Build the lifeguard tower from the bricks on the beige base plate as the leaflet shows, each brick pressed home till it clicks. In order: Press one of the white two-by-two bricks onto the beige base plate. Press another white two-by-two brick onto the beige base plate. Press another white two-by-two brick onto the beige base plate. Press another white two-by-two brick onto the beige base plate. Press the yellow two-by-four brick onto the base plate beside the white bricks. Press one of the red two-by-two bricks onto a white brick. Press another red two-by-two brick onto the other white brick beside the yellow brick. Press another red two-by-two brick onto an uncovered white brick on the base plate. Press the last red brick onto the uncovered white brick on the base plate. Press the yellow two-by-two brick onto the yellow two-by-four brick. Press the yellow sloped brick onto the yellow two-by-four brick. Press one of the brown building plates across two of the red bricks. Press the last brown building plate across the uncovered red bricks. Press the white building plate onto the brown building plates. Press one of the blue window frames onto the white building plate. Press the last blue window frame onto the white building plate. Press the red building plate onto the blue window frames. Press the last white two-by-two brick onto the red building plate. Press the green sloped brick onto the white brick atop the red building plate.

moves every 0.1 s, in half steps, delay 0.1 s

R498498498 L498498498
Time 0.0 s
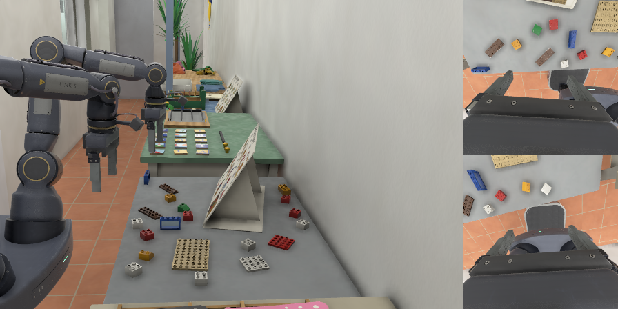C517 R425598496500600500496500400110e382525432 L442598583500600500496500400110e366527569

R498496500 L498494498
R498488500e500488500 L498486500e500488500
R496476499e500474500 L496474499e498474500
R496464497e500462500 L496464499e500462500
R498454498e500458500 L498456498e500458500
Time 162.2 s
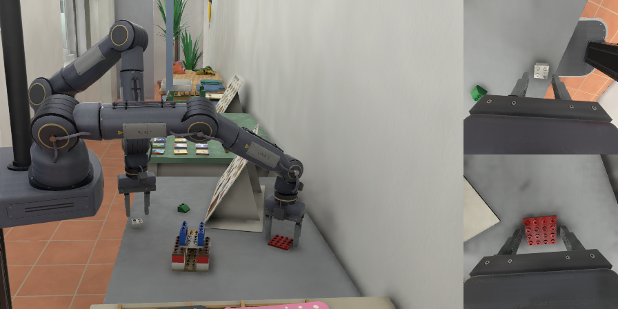C517 R544656536500600500588500452079e481559509 L432647554500600500405500467046e422513575

R496500501
hold
R498498502500500498460
R498498500500500498460
R498498500500500500460
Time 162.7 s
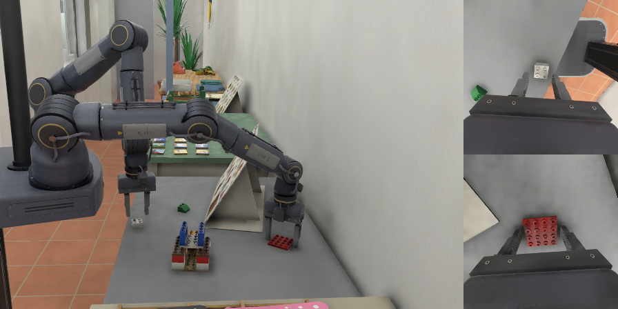C517 R544657536500600500588500452079e481559509 L432647554500600500405500467046e422513575

hold
hold
R496496501500500500460
R496496501500500500490
R498498500500500500490
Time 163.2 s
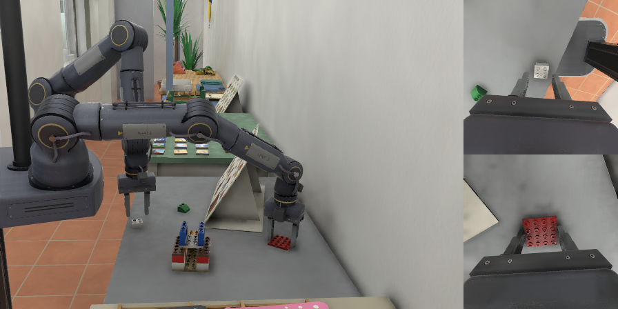C517 R544657535500600500588500452063e481559509 L432647554500600500405500467046e422513575

R498490500500500500490
R496472501500502500500
R494450501498510498500
R491432496498520500500
R479418492500528500500e490424476
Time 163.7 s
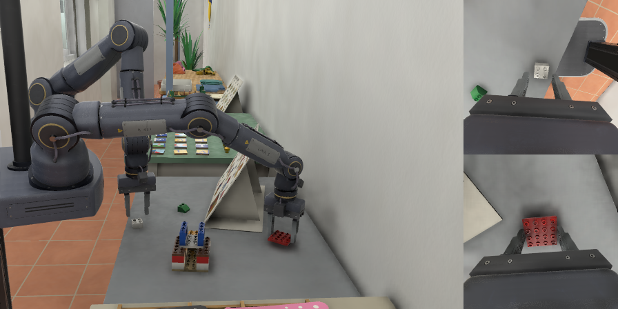C517 R544652535500600500586500449063e481554508 L432647554500600500405500467046e422513575

R464412487500532500500
R447420480500534500500
R430430472500536502500
R419448466500536502500
R411464465500534500500
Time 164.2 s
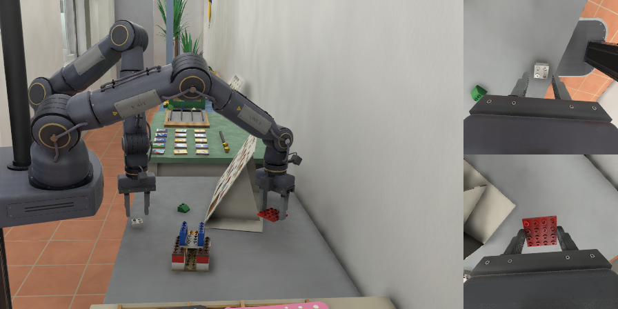C517 R533631531501600500568499426063e475528501 L432647554500600500405500467046e423513575

R407478464500534500500
R406486462502536502500
R404492461502536502500
R404498461500534502500
R404500461500534500500
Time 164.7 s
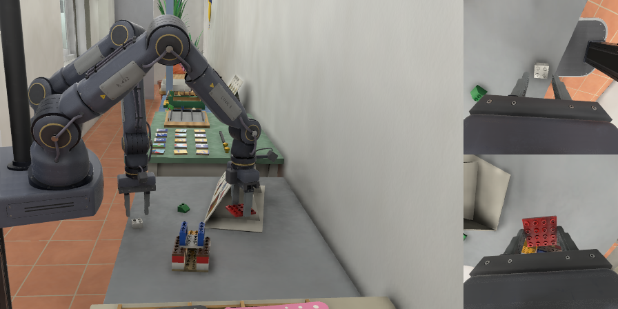C517 R509625521500600501540500408063e462509494 L432647554500600500405500467046e423513575

R404502461500536500500
R411504463500532502500
R421506468500528502500
R437508476500524500500
R458510484500516500500
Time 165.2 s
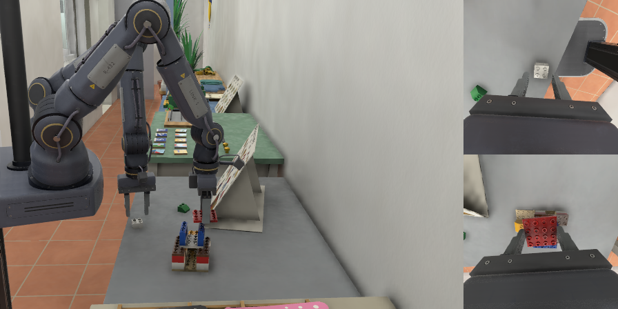C517 R487626511500600500513500401063e453499492 L432647554500600500405500467046e423513575

R477508492500510500500
R487506495
R492502498498502500500
hold
R498498502500500500500
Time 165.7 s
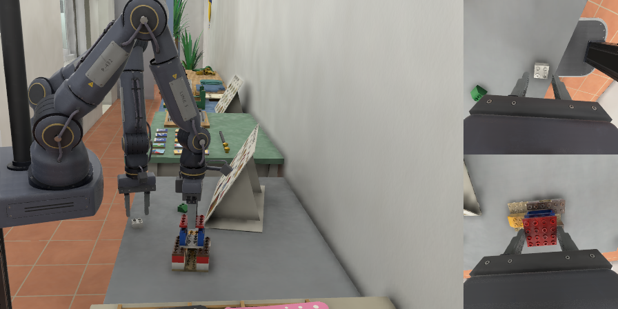C517 R479629508500600500501500400063e452498493 L432647554500600500405500467046e423513575

hold
hold
hold
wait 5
R498504502
R500512502
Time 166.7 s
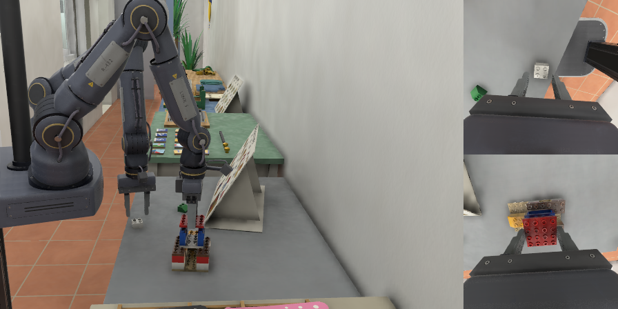C517 R479629508500600500501500400063e452498493 L432647554500600500405500467046e423513575

R500512500
R498510500 L498502500
R496508501 L498514500
R496510501 L496526497
R498516502 L496530497
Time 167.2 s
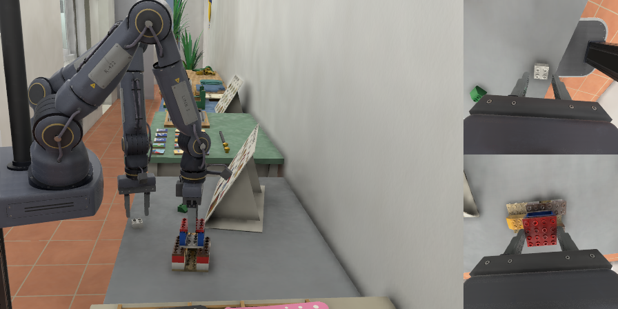C517 R479632508500600500501500400063e454500494 L432648554500600500405500467046e423514574

R498522502 L498528500
R498524502 L500520502
L500512500
R498512502
R498504502
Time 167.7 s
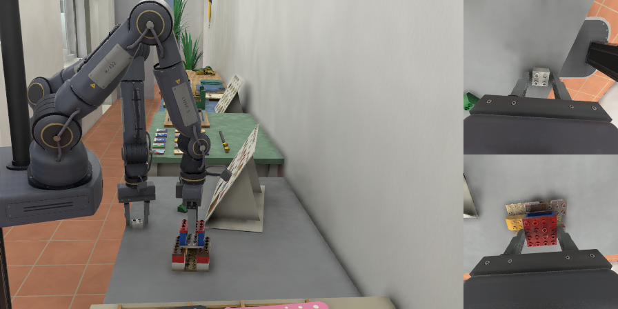C517 R479633508500600500501500400063e455501495 L431655554500600500405500468046e425520569

R496502501 L498498502
hold
hold
hold
R498502502500502500515 L498500500500500500460
L498500500500500500460
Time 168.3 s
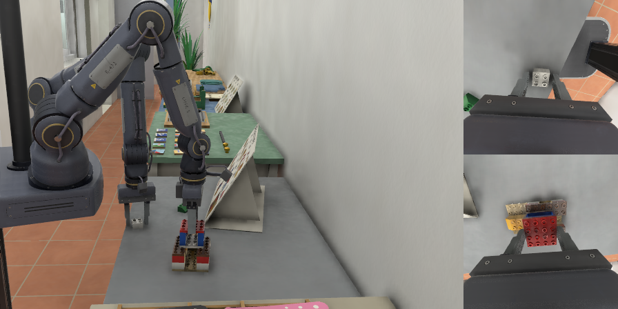C517 R479633508500600500501500400063e455500495 L432655554500600500405500467046e425520569

L498500502500500500460
hold
R496498499500500500500 L498498502500500500464
hold
R498494502
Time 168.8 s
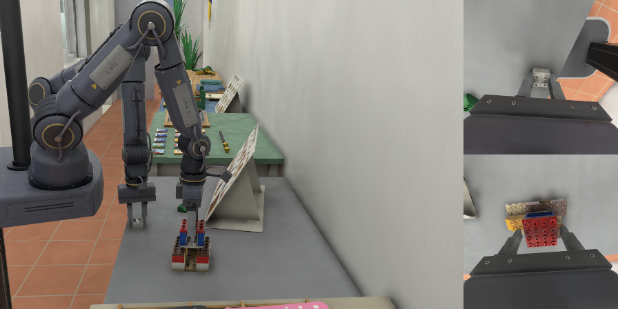C517 R479633508500600500500500400078e455501495 L432655554500600500405500468030e425520569

R498482502
R498464502
R497442504500504500500
R499424506500510500468
R500412512500512500500
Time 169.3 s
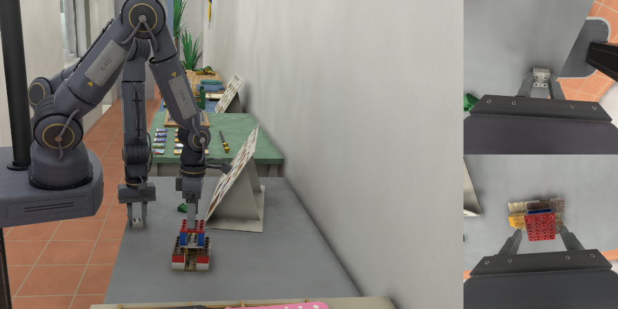C517 R479628508500600500500500400078e449496492 L432655554500600500405500468030e425520569

R502404521500514500500 L498498500
R504404531500514500500 L500484498
R506408542500516500500 L507470493
R508416554500516500500 L522462480
R512424567500514502500 L539458465
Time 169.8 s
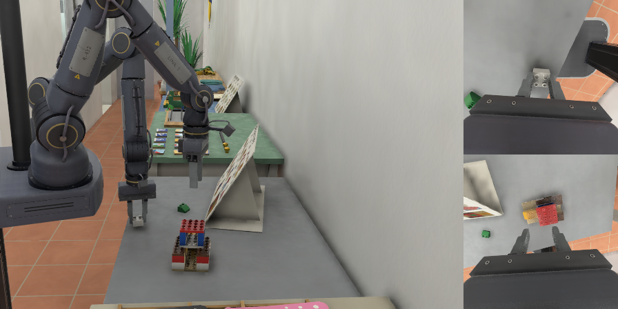C517 R480601514501600500486500401046e432486487 L432652553500600500405500468030e425517572

R514436576500514502500 L551454455
R514446584500516500500 L559448448
R513456590500516500500 L559448446
R515462592500514500500e525510541 L559448446
R516466597500514500500 L560450444
